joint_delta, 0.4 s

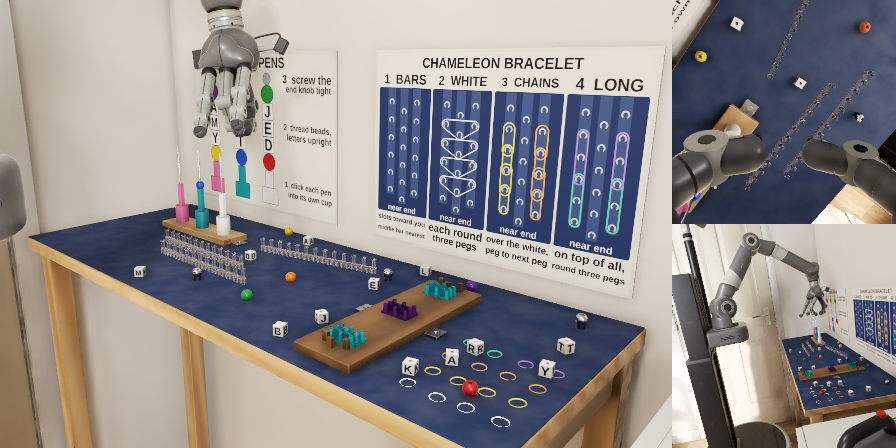R joints -26 30 -21 96 -20 70 140, 609 47 210, -4 -19 -98, -88 -46 12, 23, tips 0 -24 157, 30 124 157, 0 22 160, -30 122 159. Torso joints 761. Base. Camera -156 -706 336, 78 57 -26, 59 -81 0

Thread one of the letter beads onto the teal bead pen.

R631409533634497344145499t500500500i500500500m500500500r500503497 B500500500
